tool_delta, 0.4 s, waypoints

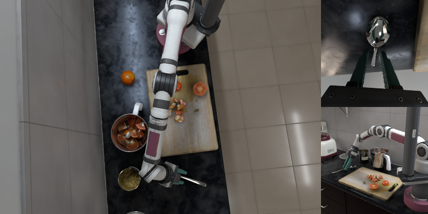R 85 1058 -118, 49 85 -17, 34 0 94, 28. Camera 1077, 0 99 15, 100 0 0

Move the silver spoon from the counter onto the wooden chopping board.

R501500503501501500472
